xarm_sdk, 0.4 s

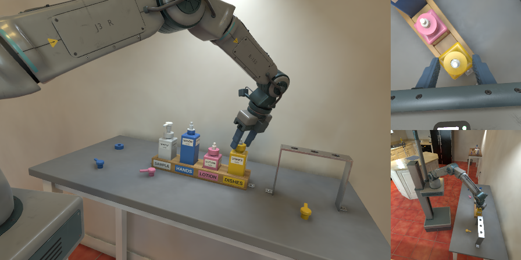R 557 -443 141, 27 24 -93, 65 -76 -1, 54. Base. Camera -173 -338 367, 96 7 -26, 9 -99 8
arm.set_servo_cartesian([556.6, -443.5, 141.4, -179.7, -21.5, 40.7])
arm.set_gripper_position(415)
base.move(0.0, 0.0, 0.0)

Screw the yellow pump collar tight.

arm.set_servo_cartesian([557.5, -443.3, 140.6, -179.9, -8.5, 76.8])
